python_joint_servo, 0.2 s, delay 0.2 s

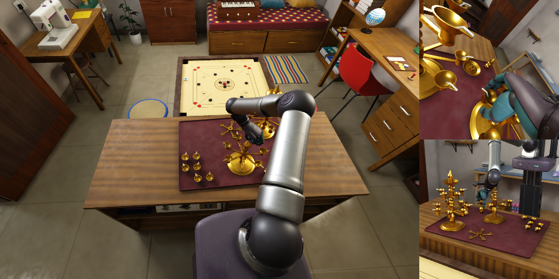R joints 24 77 38 69 110 -88 -22, 556 -138 909, -4 -6 -100, -59 -80 7, 42, tips 15 19 124, 24 75 125, 6 76 125, -10 41 63, -22 40 57. Torso joints 835. Base. Head -6 54. Camera 16 146 1711, 58 -6 -82, -10 -100 0
arm.servo_j([0.419, 1.341, 0.670, 1.210, 1.921, -1.538, -0.384])
arm.gripper.move(0.042)
arm.move_thumb(0.015, 0.019, 0.124)
arm.move_index(0.024, 0.075, 0.125)
arm.move_middle(0.006, 0.076, 0.125)
arm.move_ring(-0.010, 0.041, 0.063)
arm.move_little(-0.022, 0.040, 0.057)
torso.move(0.835)
base.move(0.000, 0.000, 0.000)
head.move(-0.099, 0.951)

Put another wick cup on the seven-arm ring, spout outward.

arm.servo_j([0.422, 1.327, 0.674, 1.218, 1.926, -1.544, -0.386])
arm.gripper.move(0.041)
arm.move_thumb(0.015, 0.019, 0.125)
arm.move_index(0.024, 0.076, 0.125)
arm.move_middle(0.006, 0.075, 0.125)
arm.move_ring(-0.010, 0.040, 0.066)
arm.move_little(-0.021, 0.040, 0.059)
head.move(-0.099, 0.950)
